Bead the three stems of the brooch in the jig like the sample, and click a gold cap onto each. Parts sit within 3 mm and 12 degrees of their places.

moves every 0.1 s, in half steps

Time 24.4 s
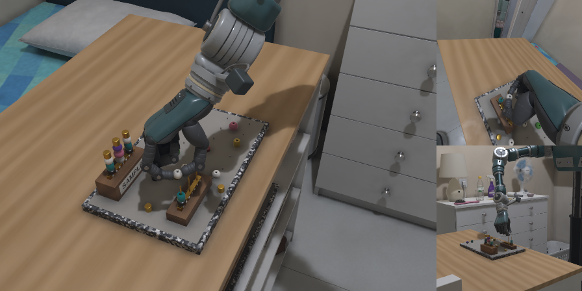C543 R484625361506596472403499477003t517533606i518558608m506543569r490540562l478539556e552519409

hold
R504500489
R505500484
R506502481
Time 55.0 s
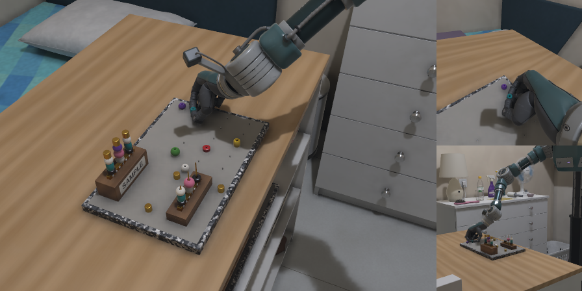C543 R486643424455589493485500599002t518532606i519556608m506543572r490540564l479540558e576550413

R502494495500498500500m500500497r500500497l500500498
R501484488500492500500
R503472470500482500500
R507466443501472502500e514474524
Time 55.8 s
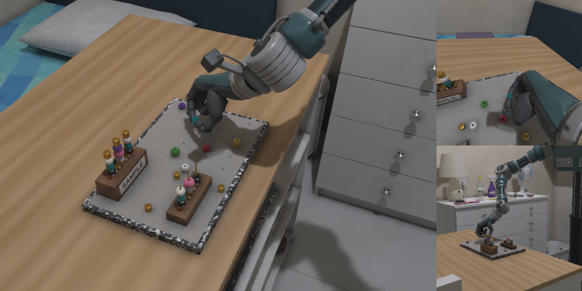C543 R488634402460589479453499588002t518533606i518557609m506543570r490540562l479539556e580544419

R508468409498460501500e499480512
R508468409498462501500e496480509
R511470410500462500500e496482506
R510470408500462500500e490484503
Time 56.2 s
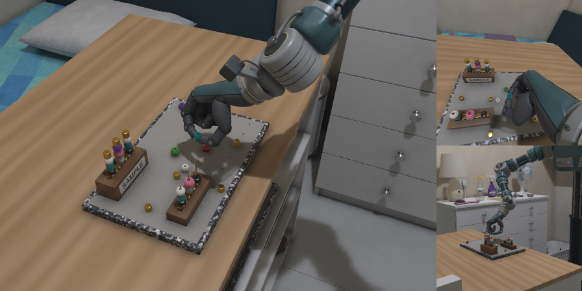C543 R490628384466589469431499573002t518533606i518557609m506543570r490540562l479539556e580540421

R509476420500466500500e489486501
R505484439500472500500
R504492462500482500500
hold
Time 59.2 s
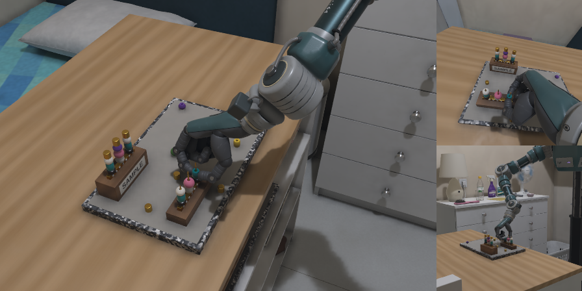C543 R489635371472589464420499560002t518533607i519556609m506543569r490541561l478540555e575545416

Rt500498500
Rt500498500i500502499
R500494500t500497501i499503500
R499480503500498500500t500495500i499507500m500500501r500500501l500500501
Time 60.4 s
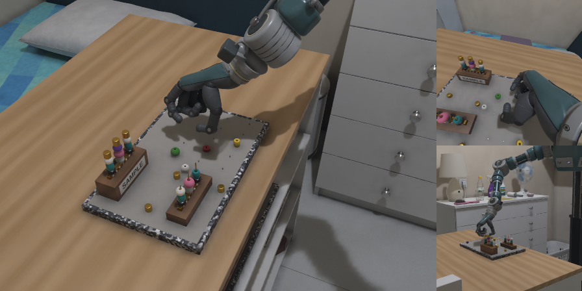C543 R485631400474589462417500556019t517523606i517571608m506543574r491540566l479539559e579536423

R486518607500496500500
R486518606500496500500
R487520600502496499500
R491520576503496501500
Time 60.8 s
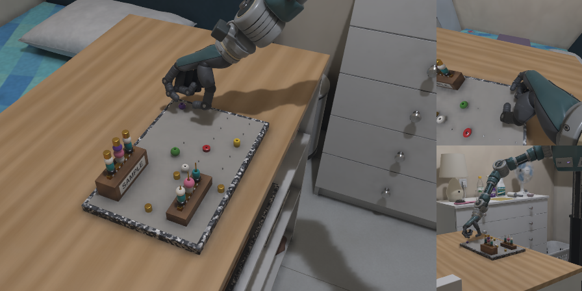C543 R482635422475589461415500553019t517523606i517571608m506543574r491540566l479539559e575537420

R495520549
R499512521
hold
R501498497
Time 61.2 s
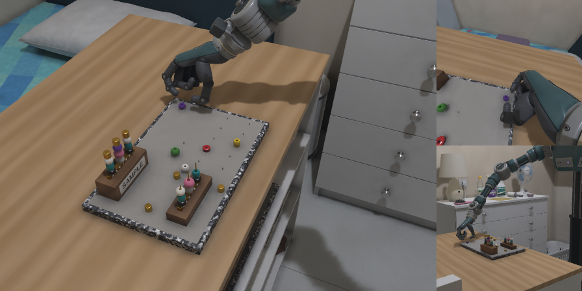C543 R481638429475589461415499552019t517523606i517571608m506543574r491540566l479539559e573541417

hold
hold
R496508493t500505500i500495500
R493516490
R492520488t501504500i501495500
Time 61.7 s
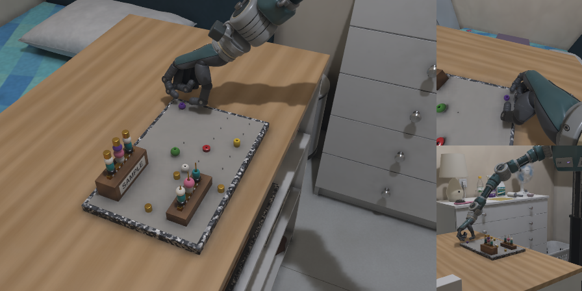C543 R481640428475589461415499553014t517526606i517567608m506543574r491540566l479539559e572543415

R494518492i501495500
R500514496t501501500i501495500
R503510496500500500500t500502500i500495500
Rt500503500i500495500
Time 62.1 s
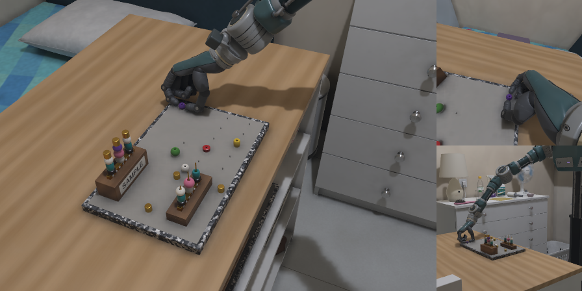C543 R480643428475589461415499553009t518529606i518561608m506543574r491540566l479539559e570546412

Rt500504500i500495500
Rt500504500i501495500
Rt499501500i500499500
Rt499501499i500498499m500500499r499500499l500500499
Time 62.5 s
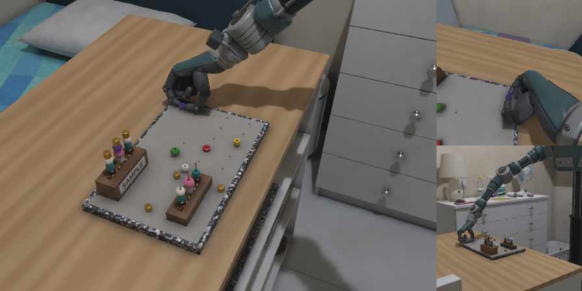C543 R480643428475589461415499553005t518531607i518558608m506543574r490540566l479539559e570547412

Rm500500497r500500497l500501498
Rt500502499i501497499r500500497
R502494490500496500500m500500497l500501498
R502482481500490500500t500502499r500501498
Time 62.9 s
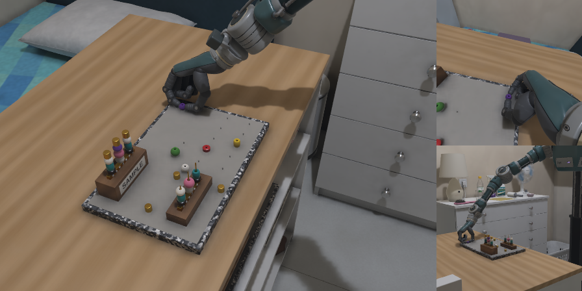C543 R480643427476589461414500551004t518532606i519558608m506543570r490540563l479540557e570546412

R504470458500482500500
R507466429500474500500
R510464403500466500500
R511464392500460500500
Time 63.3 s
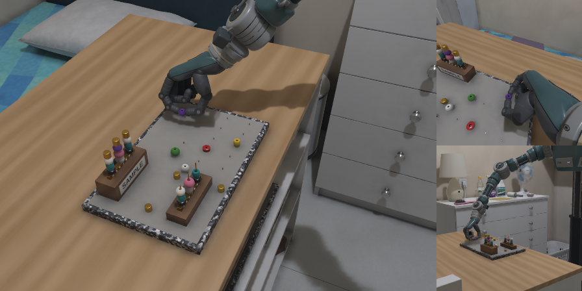C543 R481636413484589457406499534004t518532606i519558608m506543570r490541562l479540556e572539417

R510464390500460500500
R509466388500460500500
R509466388500460500500
R511466387500460500500
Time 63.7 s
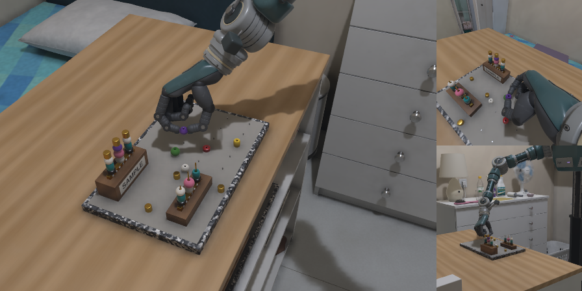C543 R484630391496589455400499507004t518532606i519558608m506543570r490541562l479540556e569532419

R510466390500460500500e473474491
R511466392500462500500
R508472404499466498500
R506484428499474498500
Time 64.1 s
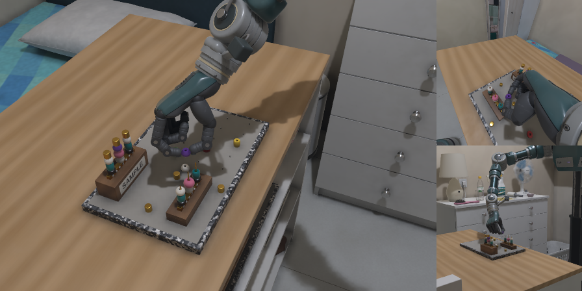C543 R486624371508589456402500482004t518532606i519558608m506543570r490541562l479540556e563526417

R503492456500482500500
hold
hold
hold
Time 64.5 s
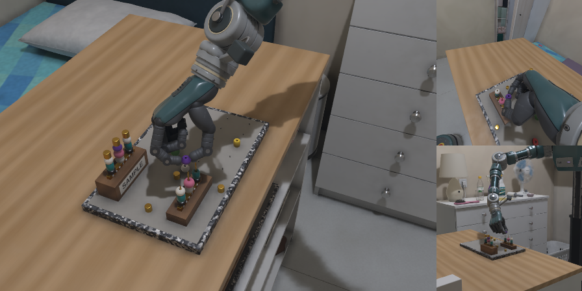C543 R486624368510589456403499477004t518532606i519558608m506543570r490541562l479540556e561525415

hold
R504500489
R504500482
R505500479
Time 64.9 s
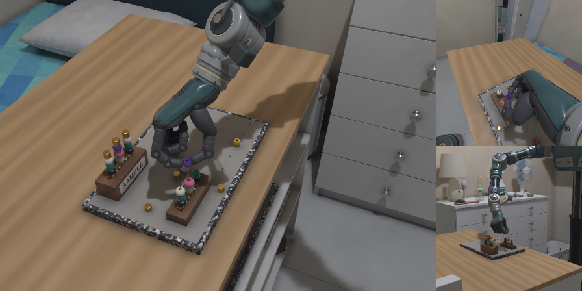C543 R487624366510589456403499477004t518532606i519558608m506543570r490541562l479540556e561525415

R504502485
R504504489
R503506492
R501504497
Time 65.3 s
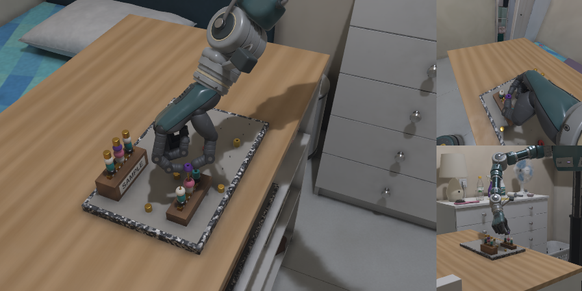C543 R487625364510589456403499477004t518532606i519558608m506543570r490541562l479540556e560526415

R501506497
R501508497
R501512497
R502514499
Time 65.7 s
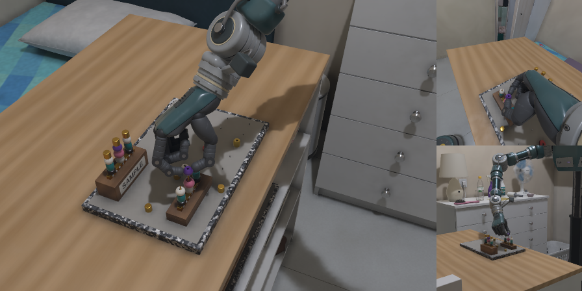C543 R487627365510589456403500477004t518532606i519558608m506543570r490541562l479540556e560528414

R501514497
R501512497
R501508497
R501504497
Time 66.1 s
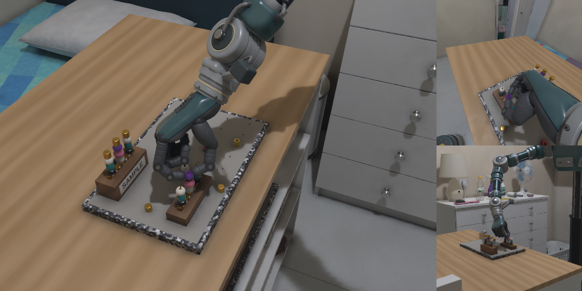C543 R487629365510589456403499477004t518532606i519558608m506543570r490541562l479540556e561530413

hold
hold
hold
R501502497t500501500i500498499
Rt501500500i500499500
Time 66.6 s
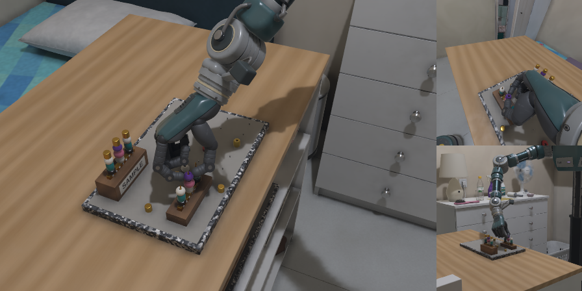C543 R487630365510589456403499477004t518532607i519558608m506543570r490541562l479540556e561530413

R501502497t500499500i500501500
Rt500498500i500502500
R501498497t499497501i500503500
R501494497t500496501i500503500
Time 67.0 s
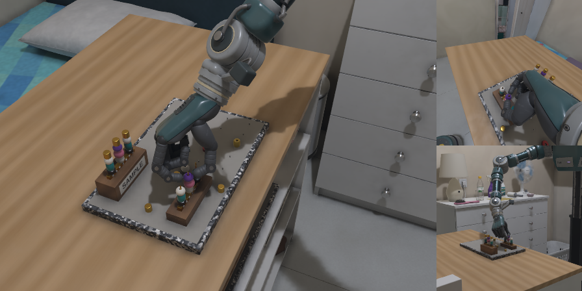C543 R487630364510589456403499477008t518529607i519561609m506543570r490541562l479540556e561531413

R501484497504506500500t499492500i499509500m500500502r500500502l500500501
R501474502512512501500t499494500i499509499m500500503l500500502
R498468514518516500500t499498499i499506499m500500503
R497476530524520499500i499502499m500500502r500500502
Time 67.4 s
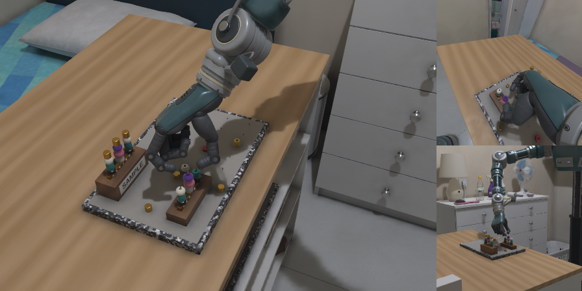C543 R487625367506593463401501485018t517523607i518570608m506543573r490541564l478540558e559524414

R496492542527524500500l500499501
R496510547527524500500m500500501
R498524546527524500500r500499501
R496530542527522500500l501500501
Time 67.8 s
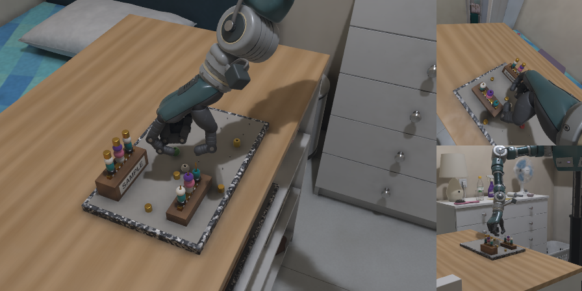C543 R486628377501598480400502502018t517524607i517570607m506543574r490540566l478539559e554516412

R499538534527522500500
R497544526527522500500e475526468
R500544513524522499500e485538474
R503538505520518499500e492540479
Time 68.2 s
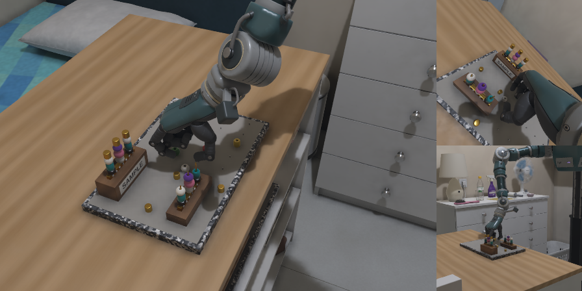C543 R485636383500600496402500518018t517524607i517570607m506543574r490540566l479539560e549519406

R503522501512510501500
hold
hold
hold
R499506498t500505500i500495500
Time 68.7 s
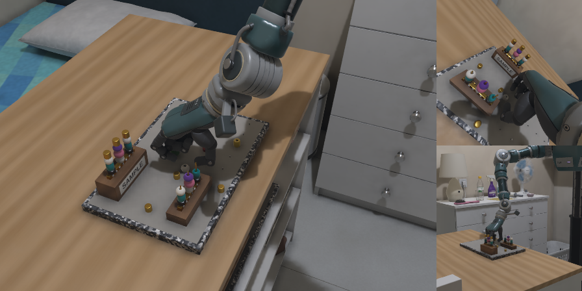C543 R485638383499600500402499520018t517524607i517570607m506543574r490540566l479539560e549523405

R497516499e503522496
R497522499i500495500e508530498
R500522500i500495500e508530498
R499514498t500501500i500495500e509524500
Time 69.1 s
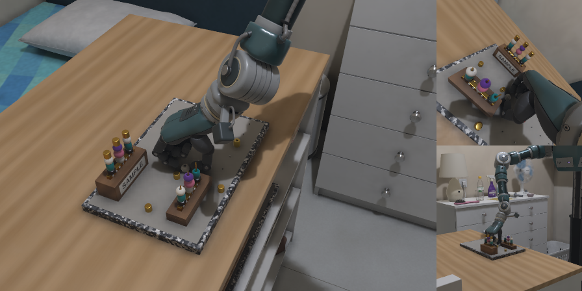C543 R484642384499600500402499520010t517529607i518564608m506543574r490540566l479539560e550527404

R501510497t501502500i501495500e510520502
Rt501503500i501495500e509516504
R502502499t500504500i500495500
Rt500504500i501495500
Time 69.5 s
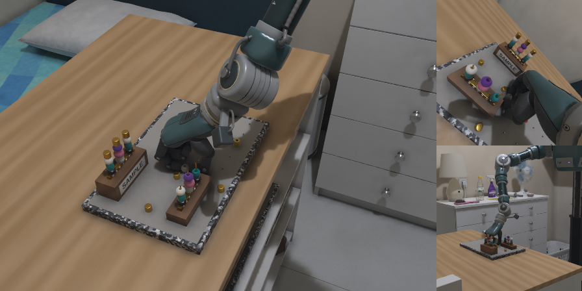C543 R484643384499600500402499520004t518532607i518559608m506543574r490540566l479539560e552530405

Rt500499499i500499499
Rt500500498i500498498m500500499r500500499l500500498
Ri500499499m500500497r500500497
Rt500503500i500498500l500500497
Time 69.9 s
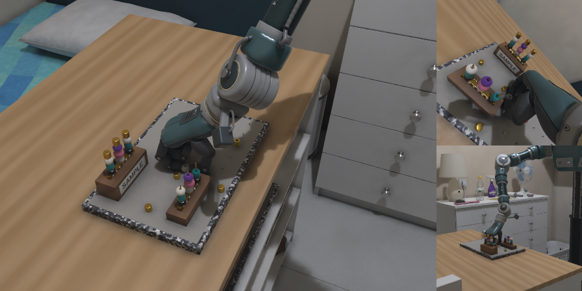C543 R484644384499600500402499520004t518531606i518558607m507543573r491540565l479539558e552530405

R503490496502496499500t500502500m500500497e505500506
R503476496502488499500r499501498e513490518
R502454495500478500500l500500499e520476530
R504436487500468500500e523460538
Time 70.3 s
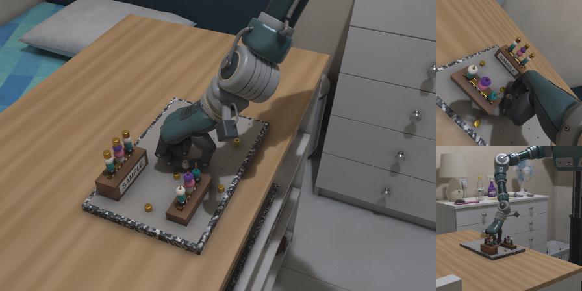C543 R485639383500600500401500513003t518533606i518558608m507543570r490541562l479539556e554528409

R512430474500462500500e520454535
R517434458500460500500e516460528
R521450452500462500500e518472522
R520468454500468500500e511486513
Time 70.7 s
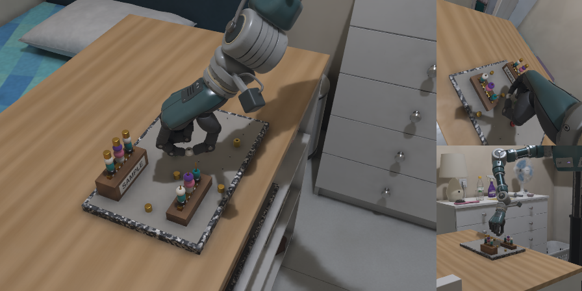C543 R487627377499600500401499486003t518533606i518558608m507543570r490541562l479539556e559520415

R516486470500478500500e505492506
R507494483e501496502
Re500502500
hold
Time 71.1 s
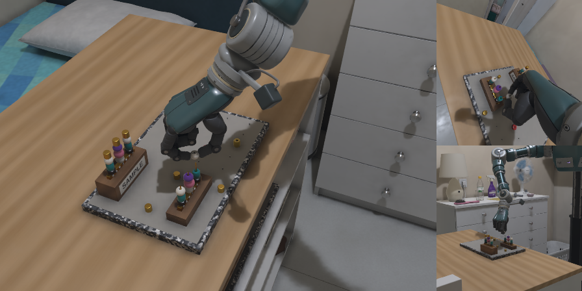C543 R489625373499600500403499477003t518533606i518558608m507543570r490541562l479539556e559519416

hold
R500500496
R501502493
R502502490
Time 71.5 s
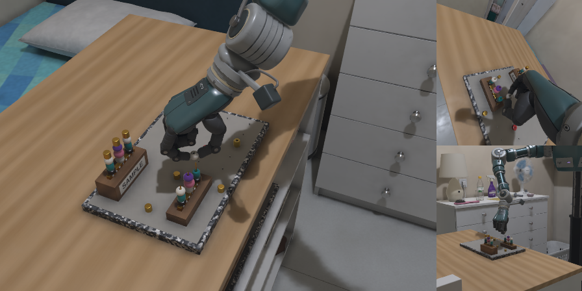C543 R489625372499600500403499477003t518533606i518558608m507543570r490541562l479539556e559519416

R503504492
R504504494i501497498m500501499
R503506496
R501506497
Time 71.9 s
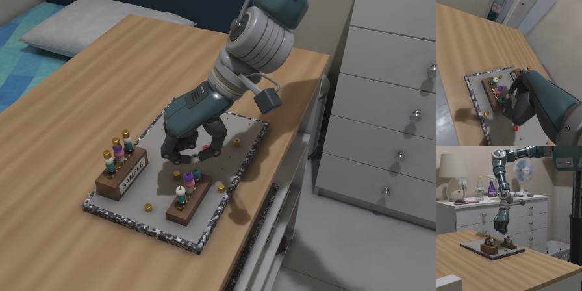C543 R490626372499600500403499477003t518533606i519558608m507544569r490541562l479539556e559520416

R501506497
R501508497
R501510497
R501514497
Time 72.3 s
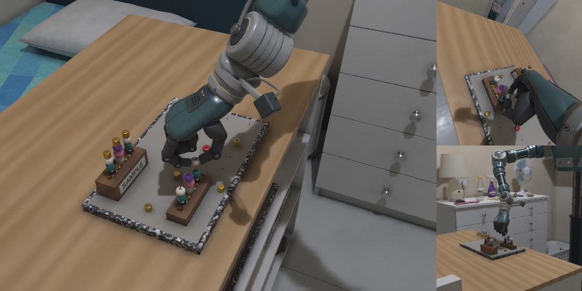C543 R490628372499600500403499477003t518533606i519558608m507544569r490541562l479539556e559522415

R501514497
R501514497
R501508497
hold
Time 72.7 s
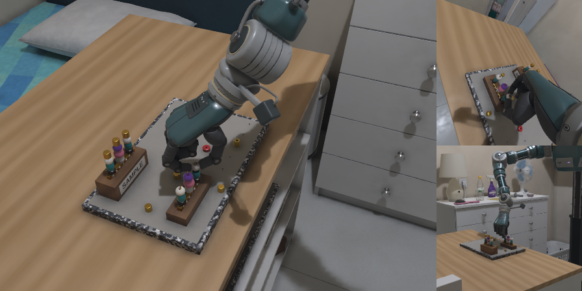C543 R490631372499600500403499477003t518533606i519558608m507544569r490541562l479539556e559525415

hold
hold
R501502497i500499500
R501504497t499500500i500499500
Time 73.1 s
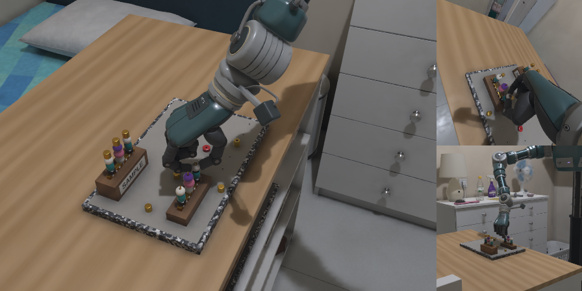C543 R490631372499600500403499477003t518533606i519558608m507544569r490541562l479539556e560525415

Rt500499500i500501500
Rt500498500i500502499
R501498497t500497500i500503500
R501494497500502500500t500497500i500503500
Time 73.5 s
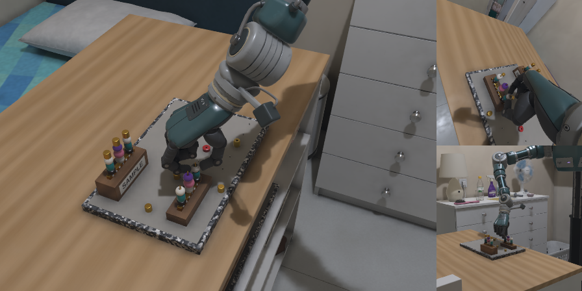C543 R489631372499600500403499477006t517531606i519560608m507544569r490541562l479539556e560525414

R501484497498512501500t500493501i499508500m500500502r500500502l500500501
R501472497496524502500t500496500m500500504l500500502
R495468494496532502500r500500502
R488468490496536502500i499502500m500500503r500500502l500500502
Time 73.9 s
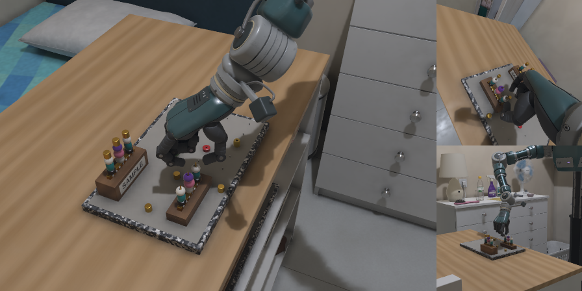C543 R489627371498600498400498491016t517525607i518568608m507544572r490541564l478539558e562525416

R479472484496538502500r500500502e491506491
R474478479496540502500l501500501e486508485
R469486478496540502500e479516477
R469492478495540503500r500500501e477522471
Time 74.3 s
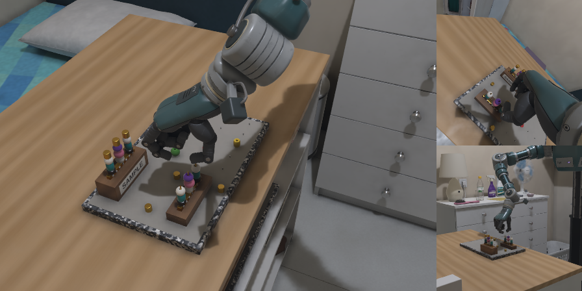C543 R484622368496600496402497518016t517525607i517568608m507544574r490541565l479539559e559527414

R469496478495538503500
R469498478496538502500
R471508477496538502500
R471514479496540502500
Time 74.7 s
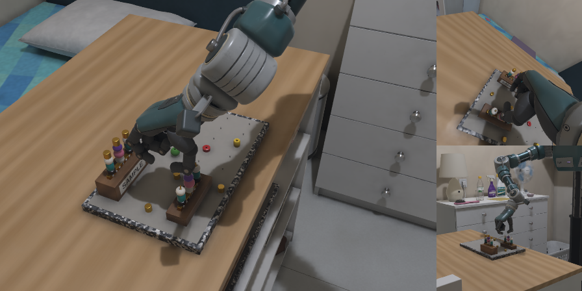C543 R477622364494600493410497543016t517525607i517568608m507544574r490540566l479539559e555533407

R477522480496540502500
R480526483496538502500e479536453
R485532487497538504500e483536453
R489536492497538504500e485538452
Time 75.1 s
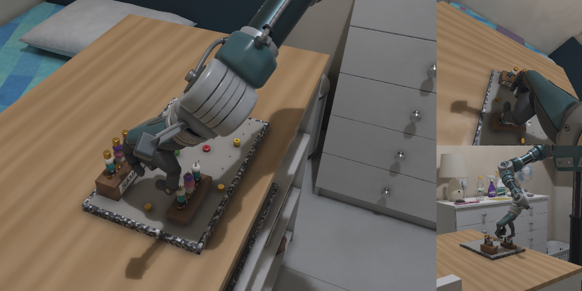C543 R473628361491599492425498566016t517525607i517568608m507544574r490540566l479539559e551540398

R494538492496538502500e489540452
R496538493496538502500e494538452
R500538496496538502500e495534453
R503534496497534504500
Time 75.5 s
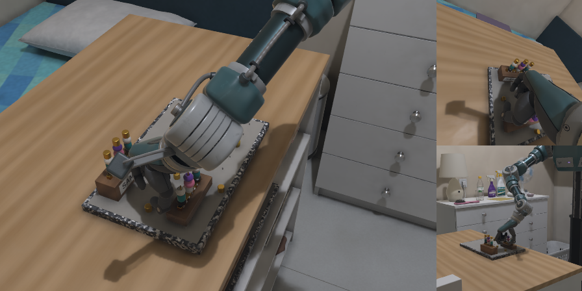C543 R472636360487599492445499583016t517525607i517568608m507544574r490540566l479539559e549547388

R503520496499520503500
R501506497500508500500
hold
R501500497500500500500
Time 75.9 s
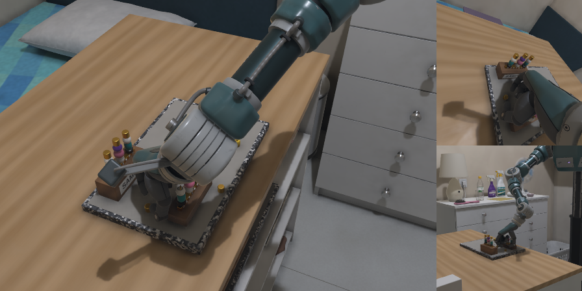C543 R472638360486599493453500588016t517525607i517568608m507544574r490540566l479539559e549550385

hold
hold
R498506501t500505500i501495500
R496514502
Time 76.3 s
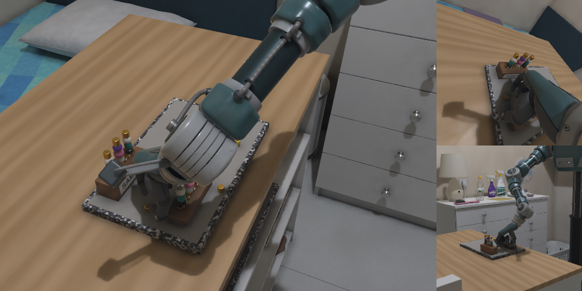C543 R471639360486599493453500588014t517526607i517567608m507544574r490540566l479539559e549550385

R496520500i500495500
R496520497t500502500i500495500
R499516498i500495500
R502510499t500502500i501495500
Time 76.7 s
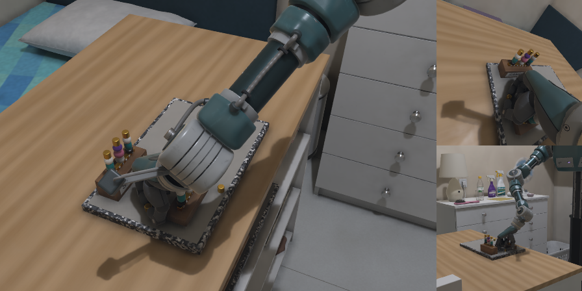C543 R471643360486599493453500588006t517531607i518560608m507544574r490540566l479539559e549552382

R502504499t500503500i501495500
Rt500504500i501495500
Rt500504500i500497500
Rt500501499i500499499r500500499
